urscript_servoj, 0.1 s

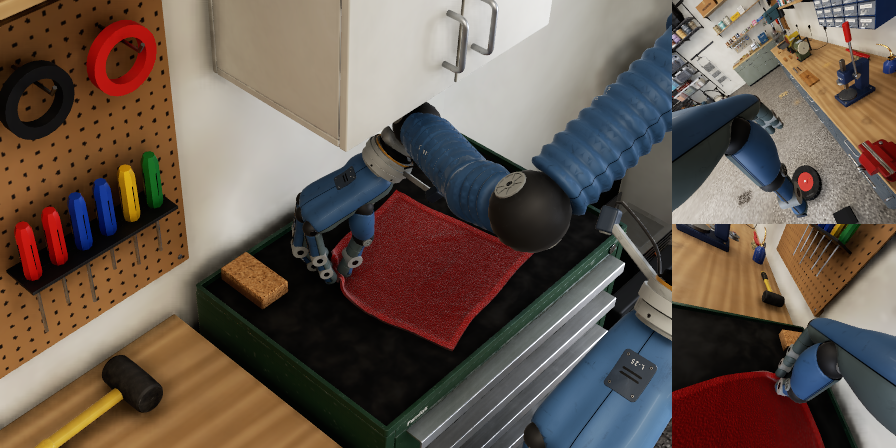R joints 66 4 -61 106 -19 75 81, 376 -762 27, 0 0 -100, 83 -56 0, 3, tips 26 58 198, 37 86 201, 7 89 200, -22 89 194. L joints 126 4 52 85 92 52 -99, 770 -57 460, 0 0 -100, -100 0 0, 154, tips 26 17 196, 37 -167 199, 7 -168 200, -22 -169 194. Torso joints 612. Camera 1415 229 1418, -54 -51 -67, -70 72 1
servoj([1.1435, 0.0771, -1.0560, 1.8519, -0.3284, 1.3142, 1.4183]) # right
rq_move(249) # right
set_thumb([0.026, 0.058, 0.198]) # right
set_index([0.037, 0.086, 0.201]) # right
set_middle([0.007, 0.089, 0.200]) # right
set_ring([-0.022, 0.089, 0.194]) # right
servoj([2.1967, 0.0656, 0.9122, 1.4835, 1.6077, 0.9101, -1.7275]) # left
rq_move(0) # left
set_thumb([0.026, 0.017, 0.196]) # left
set_index([0.037, -0.167, 0.199]) # left
set_middle([0.007, -0.168, 0.200]) # left
set_ring([-0.022, -0.169, 0.194]) # left
set_torso([0.612])

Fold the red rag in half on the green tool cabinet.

servoj([1.1370, 0.0763, -1.0460, 1.8595, -0.3160, 1.3227, 1.4076]) # right
rq_move(255) # right
set_thumb([0.026, 0.057, 0.198]) # right
set_index([0.037, 0.081, 0.200]) # right
set_middle([0.007, 0.084, 0.200]) # right
set_ring([-0.022, 0.084, 0.194]) # right
servoj([2.1978, 0.0664, 0.9122, 1.4853, 1.6074, 0.9099, -1.7268]) # left
